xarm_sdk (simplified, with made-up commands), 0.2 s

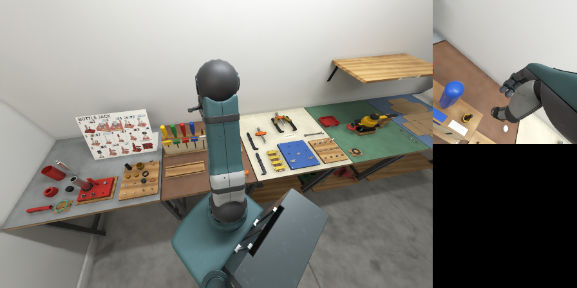R 534 -320 256, 0 1 -100, 81 -58 -1, 34, tips 15 22 124, 21 71 125, 4 72 125. Base. Head -46 52. Camera -8 119 866, 43 -44 -79, -72 -70 0
arm.set_servo_cartesian([534.1, -320.1, 256.3, -179.6, -0.2, 54.2])
arm.set_gripper_position(305)
arm.move_thumb(15.4, 21.9, 124.3)
arm.move_index(20.9, 71.2, 125.5)
arm.move_middle(3.9, 71.5, 125.3)
base.move(0.0, 0.0, 0.0)
head.move(-45.8, 51.9)

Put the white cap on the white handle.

arm.set_servo_cartesian([515.9, -367.5, 235.1, -180.0, -0.2, 49.6])
arm.set_gripper_position(307)
arm.move_thumb(15.3, 21.8, 124.3)
arm.move_index(20.8, 71.0, 125.5)
arm.move_middle(4.1, 71.6, 125.2)
base.move(0.1, 0.0, 0.0)
head.move(-45.7, 52.0)
